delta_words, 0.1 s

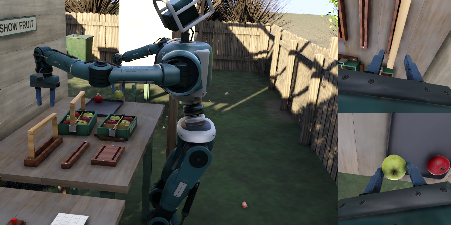R -287 599 2232, 1 100 0, -96 1 -28, 54. L -497 469 1503, 0 100 0, -99 0 12, 46. Base. Camera 685, 2 31 95, 100 -5 0

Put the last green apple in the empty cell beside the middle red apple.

R right 1 up 11 near 49 close 3 L right 0
